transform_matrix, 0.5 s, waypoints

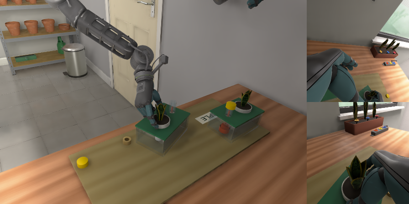R 489 -248 106, 46 29 -84, 53 -85 0, 41, tips 15 8 124, 15 83 125, 6 45 62, -11 43 55. L 485 25 488, -25 -79 -57, -96 11 27, 96, tips 15 12 123, 21 -106 124, 4 -106 125, -13 -107 122. Camera 942 -614 541, -68 50 -54, 57 82 4
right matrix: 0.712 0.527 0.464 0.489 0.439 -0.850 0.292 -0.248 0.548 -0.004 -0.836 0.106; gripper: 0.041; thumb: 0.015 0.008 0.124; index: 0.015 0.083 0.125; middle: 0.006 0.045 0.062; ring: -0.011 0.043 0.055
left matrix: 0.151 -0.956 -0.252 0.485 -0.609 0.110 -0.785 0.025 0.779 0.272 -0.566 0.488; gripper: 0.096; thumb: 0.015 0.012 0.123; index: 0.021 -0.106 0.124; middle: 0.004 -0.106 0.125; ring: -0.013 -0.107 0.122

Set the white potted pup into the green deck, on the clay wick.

right matrix: 0.710 0.527 0.466 0.479 0.446 -0.850 0.282 -0.253 0.545 0.008 -0.839 0.131; gripper: 0.057; thumb: 0.015 -0.002 0.124; index: 0.015 0.095 0.125; middle: 0.006 0.044 0.068; ring: -0.010 0.041 0.060
left matrix: 0.151 -0.956 -0.251 0.485 -0.609 0.110 -0.785 0.025 0.779 0.271 -0.566 0.489
